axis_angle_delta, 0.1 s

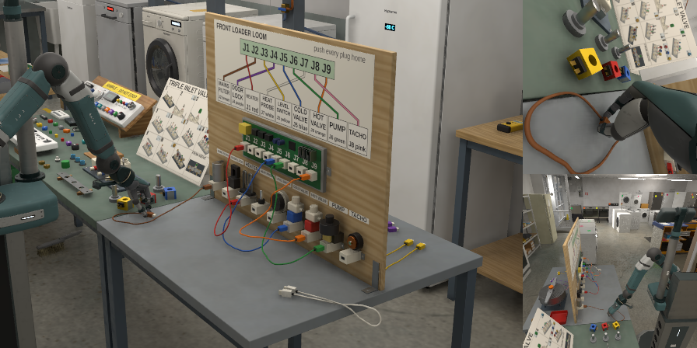R -42 535 16, 29 21 -93, -60 80 0, 6, tips 15 30 125, 16 58 126, 7 45 63. Base. Camera 2248 -364 995, -82 48 -33, 51 86 -1

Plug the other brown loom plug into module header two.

position: 0.0 0.0 0.0; rotation: 0.15 -0.82 -0.55 0.2; gripper: 0.0; thumb: 0.1 0.9 -0.2; index: 0.1 -0.9 -0.3; middle: 0.0 0.0 0.1
base: 0.0 0.0 0.0
